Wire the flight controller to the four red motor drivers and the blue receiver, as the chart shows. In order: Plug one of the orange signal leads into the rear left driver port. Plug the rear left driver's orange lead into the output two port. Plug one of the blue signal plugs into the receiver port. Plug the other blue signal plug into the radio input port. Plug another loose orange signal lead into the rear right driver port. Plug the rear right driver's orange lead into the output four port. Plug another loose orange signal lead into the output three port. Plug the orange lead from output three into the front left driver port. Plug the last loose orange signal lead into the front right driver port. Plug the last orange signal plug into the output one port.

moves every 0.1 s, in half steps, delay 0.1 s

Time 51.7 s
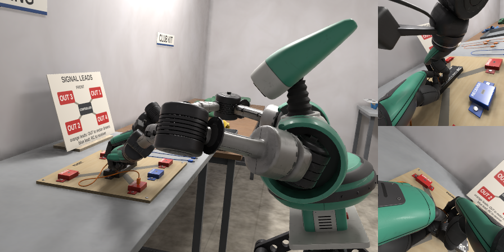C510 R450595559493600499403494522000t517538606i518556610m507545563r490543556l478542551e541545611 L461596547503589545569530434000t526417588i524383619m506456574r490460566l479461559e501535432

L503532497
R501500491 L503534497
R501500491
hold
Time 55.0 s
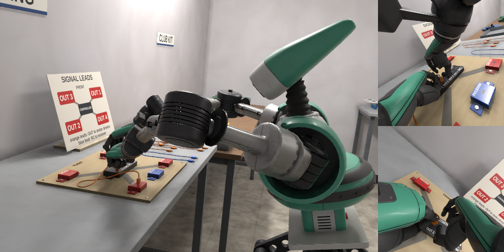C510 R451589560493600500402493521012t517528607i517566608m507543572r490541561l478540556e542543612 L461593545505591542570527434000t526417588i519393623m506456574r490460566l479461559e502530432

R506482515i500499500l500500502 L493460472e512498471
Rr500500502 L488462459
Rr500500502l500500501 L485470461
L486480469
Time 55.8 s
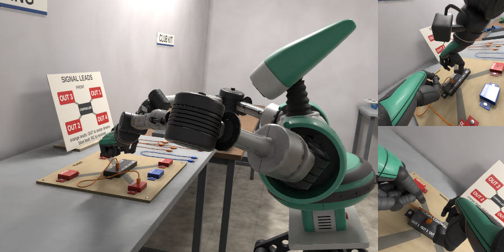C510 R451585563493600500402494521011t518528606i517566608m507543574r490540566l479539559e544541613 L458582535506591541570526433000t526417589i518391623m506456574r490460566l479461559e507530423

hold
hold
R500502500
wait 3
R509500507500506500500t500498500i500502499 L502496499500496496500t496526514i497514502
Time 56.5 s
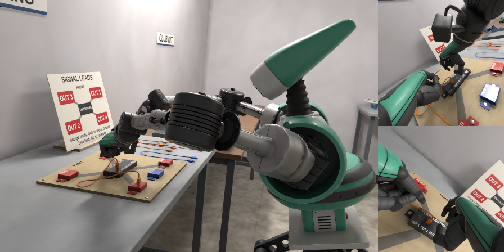C510 R451585563493600500402494521011t518528606i517566608m507543574r490540566l479539559e544541613 L458582535506591541570526433000t526417589i518391623m506456574r490460566l479461559e507530423

R522500517499512498500 L504492499499492492500t491554518i497520501
R536498531499522498500i500502500 L505486496497484486500t492550515i498518497
R548496541499530498500 L507482495497478482500i500513488
R557498546499534498500 L509480494496474478500i501512484e508470510
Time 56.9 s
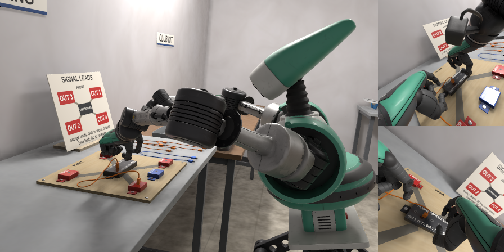C510 R457585567494600500406494533014t518527606i517568608m507543574r490540566l479539559e546541616 L458580534509591541577519440016t518465606i515413622m506456574r490460566l479461559e507528423

R560498549499538498500 L510480494495474476500i501510488e509468512
R561498551499538498500 L512480493495472476500i501510494
R562498553499538498500 L513482490497472475500i501509499
R561498551499538498500 L515484488497472475500i501506500
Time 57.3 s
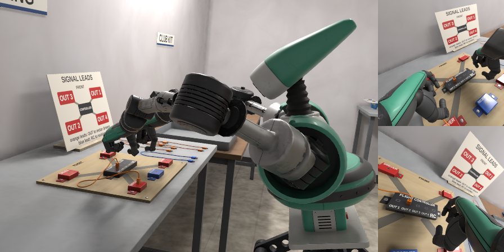C510 R469585578495600500418495557014t518526606i517568608m507543574r490540566l479539559e554540622 L461576533517590540590503456015t517472607i516427608m506456574r490460566l478461559e509522425

R561498551500540496500 L515486488495474476500t500501500i501505500
R561498551500538496500 L515484488495474476500t499504499i500501499
R562498553499538496500 L515486488495472476500t500498498i501506497m500500499r500500498l500500499
R564496552499538496500 L515486490495472476500t500500499i500501500m499500500r500499500l501500500
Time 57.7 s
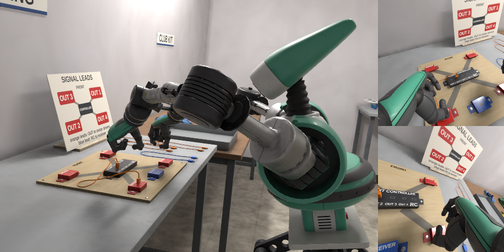C510 R482585589496600501437497578014t518526606i517568608m507543574r490540566l479539559e562541627 L464573530524587542596485476014t517474606i517433607m506456574r490460566l478461559e511518425

R563496550499540498500 L515486490495474476500t500497499i500503499r500500499e508480510
R561498551499540498500 L515484488496474474500t500492498i501508498m500500497r500499498l500500498
R561498551500538496500 L516486487496472474500t500500501i500499501m500500501r500500501l500500501e501494504
R561498551500538496500 L515486488495472476500m500500501r500500501l500500501e496504501
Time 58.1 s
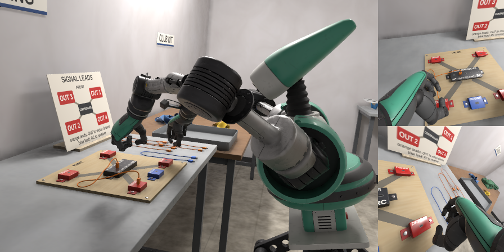C510 R496584600497600501462498592014t518526606i517568608m507543574r490540566l479539559e570542631 L468570528531584545594467496005t517468604i518439606m506457572r490459564l479461558e512515427

R561498551499538496500 L514486486495474476500
R558502550499538496500 L516488487495474476500
R553506546499538498500e535496508 L516486487495472476500
R542522535501538497500e524490506 L516486487495472476500
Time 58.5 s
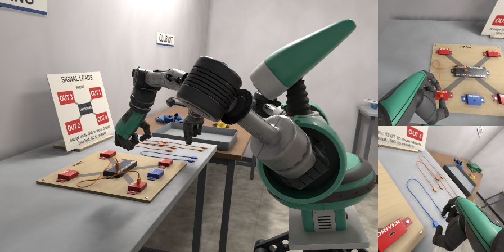C510 R508584611499600500489500599014t518526606i517568608m507543574r490540566l479539559e580544634 L471567525536579549586451516011t517471606i518434608m506457574r490460566l479461560e512514427

R529534523501534497500e507490502 L515486488497474475500
R513536510499526498500 L515490488496474474500
R503528503499516498500 L513490489496474474500
R500518500499508498500 L512498491495474476500
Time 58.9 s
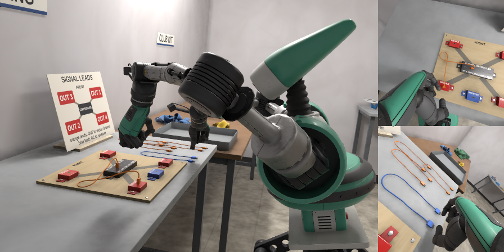C510 R513591615500600500511500599014t518526606i517568608m507543574r490540566l479539559e582542634 L474564523539574555570437534011t517472606i518434608m506457574r490460566l479461560e513513428

L508504493496476480500
L505508496496482484500
L501508497497488488500
hold
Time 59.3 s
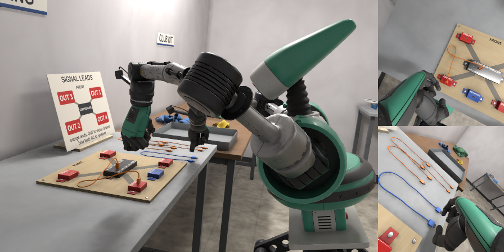C510 R513592615501600500513500599014t518526606i517568608m507543574r490540566l479539559e581543634 L476565522540570559554430546011t517472606i518434608m506457574r490460566l479461560e512513429

L500502500
R502498499
hold
hold
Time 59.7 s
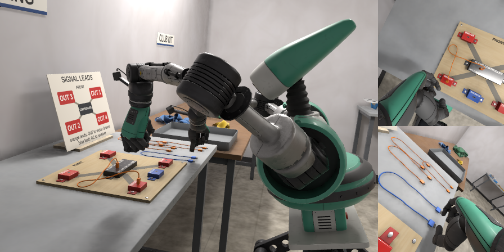C510 R513592615501600500513500599014t518526606i517568608m507543574r490540566l479539559e581543634 L476566522540570560553429547011t517472606i518434608m506457574r490460566l479461560e512513430

R500500500
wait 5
R500512500501494502500
R497526499501486502500
R497538499501480502500
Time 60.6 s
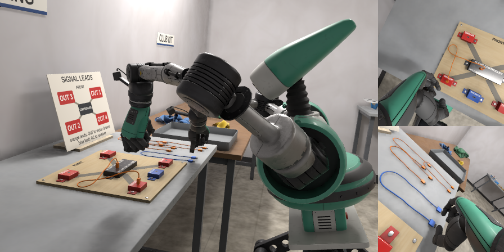C510 R513594615500600500510500599014t518526606i517568608m507543574r490540566l479539559e582543634 L476566522540570559553429547011t517472606i518434608m506457574r490460566l479461560e512513430

R498544501500480504500
R500542500499488503500
R502532499
R502520499500498500500
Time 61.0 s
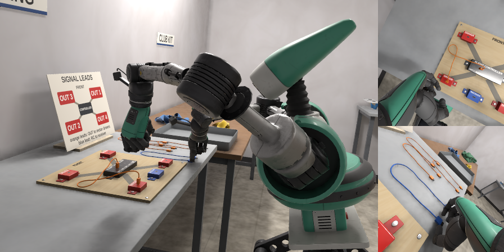C510 R513603615499600500499500600014t518526606i517568608m507543574r490540566l479539559e585546635 L476566522540570559553429547011t517472606i518434608m506457574r490460566l479461560e512513430

R500510500
R500504500
R500504500
Rt499499501
hold
Rt500502501i500498501
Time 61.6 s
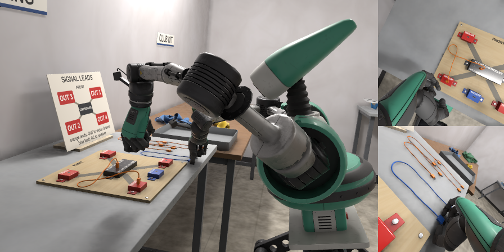C510 R513605615498600500498500600014t517526606i517568607m507543574r490540566l479539559e585547635 L476566522540570560553429547011t517472606i518434608m506457574r490460566l479461560e512513430

Rt500504501i500496501
hold
Rt500504500i500495500
Ri500495500
hold
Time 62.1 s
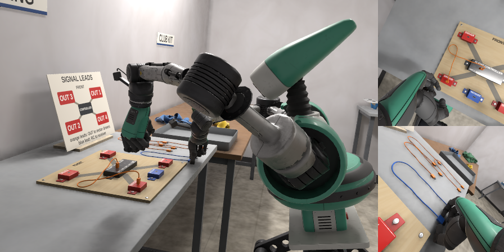C510 R513604615498600500498500600009t517530606i518563608m507543574r490540566l479539559e585547635 L476566522540570560553429547011t517472606i518434608m506457574r490460566l479461560e512513430

Rt500502500i500496500
Rt500499500i500499500
Rt501502498i501497498m500500498r500500498l500500499
Rt501505497i501495497m500500497r500500497l501500497
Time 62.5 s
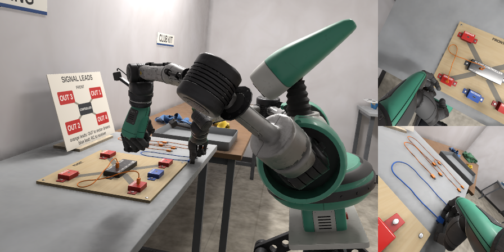C510 R513604615498600500498500600006t517531606i518560607m507543574r490540566l479539559e585547635 L476566522540570559553429547011t517472606i518434608m506457574r490460566l479461560e512513430

Rt501506498i501494498m500500497
Rt501506498i501493498m500500497r500500497l501501497
Rm500500497r500500497
Rt500506498m500500497l500500498
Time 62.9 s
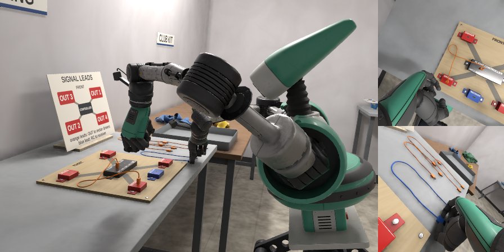C510 R513605615498600500498500600004t518532606i518560607m507544570r490540562l479540556e585547635 L476565522540570560553429547011t517472606i518434608m506457574r490460566l479461560e512513430

Rm500500497r500500497l500500498
hold
R500502500i501492497m500500497r500501497l500501498
R500498500
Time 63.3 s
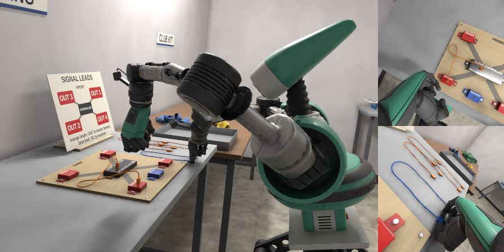C510 R513605615498600500498500600004t518533606i518560607m507544567r490540559l479540554e585547635 L476566522540570560553429547011t517472606i518434608m506457574r490460566l479461560e512513430

R502490499
R501480497t501506497m500501498r499501499l500501498
R495466487500496504500 L500498500500498500500
R485456474499492509500
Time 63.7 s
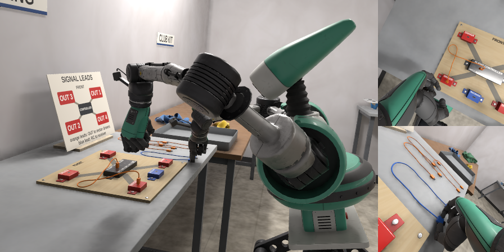C510 R513603615499600500498500600004t517533606i518560608m507544564r490541557l478541552e585547635 L476566522540570559553429547011t517472606i518434608m506457574r490460566l479461560e512513430

R477448453497484514500r500501499
R469444437494478517500
R463442429492476523500e480472493
R461444423492474524500
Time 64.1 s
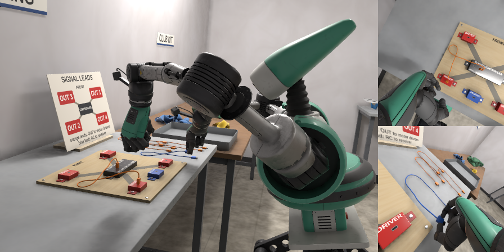C510 R508592606489599497487502599005t518533606i518560608m507545563r490542556l478542551e583544635 L476565522540570560552429547011t517472606i518434608m506457574r490460566l479461560e512513430

R459450419492472524500
R458460416492472523500
R455470414492474524500
R454480411492474524500
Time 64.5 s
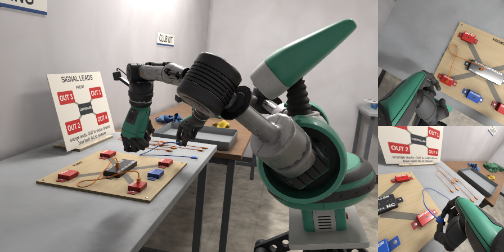C510 R498581588474596488468503595005t518533606i518560608m507545563r490542556l478542551e577539632 L476565522540570560552429547011t517472606i518434608m506457574r490460566l479461560e512513430

R453486409492474524500e453488480
R451488410491472525500e455488479
R451488410491472525500
R453488409492474524500
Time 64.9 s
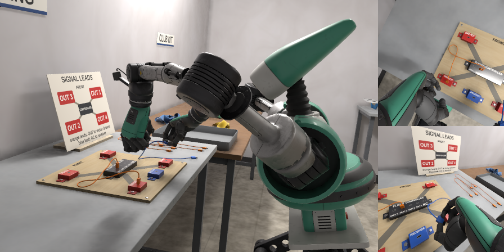C510 R488578568460589477450500587005t518533606i518560608m507545563r490542556l478542551e567536628 L476565522540570560552429547011t517472606i518434608m506457574r490460566l479461560e512513430

R451490410492474524500
R449490410492474524500
R453490413492474524500
R456488421492476524500e462504474
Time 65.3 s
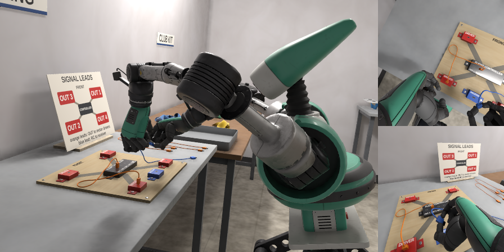C510 R477575548452580464434495575005t518533606i518560608m507545563r490542556l478542551e556537622 L476565522540570560552429547011t517472606i518434608m506457574r490460566l479461560e512513430

R468492440494482517500
R478494461496488512500
R489498483
R497500497499498503500
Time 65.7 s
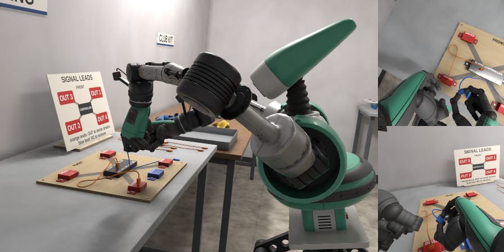C510 R470573534448572454426488566005t518533606i518560608m507545563r490542556l478542551e549537617 L476565522540570560552429547011t517472606i518434608m506457574r490460566l479461560e512513430

hold
hold
hold
hold
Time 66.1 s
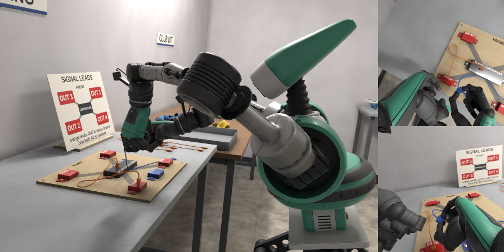C510 R469573534447571453425488565005t518533606i518560608m507545563r490542556l478542551e548538617 L476565522540570560552429547011t517472606i518434608m506457574r490460566l479461560e512513430

hold
hold
R500498500
L501500502
